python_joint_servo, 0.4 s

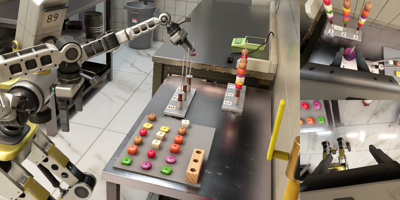R joints 7 129 27 114 -40 99 -144, 278 -292 276, 0 0 -100, 0 -100 0, 110. L joints 96 61 -65 56 -93 73 -16, 610 504 235, 71 -11 -70, -16 -99 0, 36. Torso joints 237. Base. Camera 603 -1158 812, -10 88 -46, 99 14 5
right.servo_j([0.124, 2.253, 0.470, 1.998, -0.693, 1.730, -2.512])
right.gripper.move(0.110)
left.servo_j([1.681, 1.061, -1.134, 0.978, -1.624, 1.267, -0.275])
left.gripper.move(0.036)
torso.move(0.237)
base.move(0.000, 0.000, 0.000)

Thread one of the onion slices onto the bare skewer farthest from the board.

right.servo_j([0.120, 2.257, 0.472, 1.995, -0.691, 1.729, -2.513])
left.servo_j([1.514, 1.129, -1.141, 1.074, -1.582, 1.124, -0.265])
left.gripper.move(0.034)
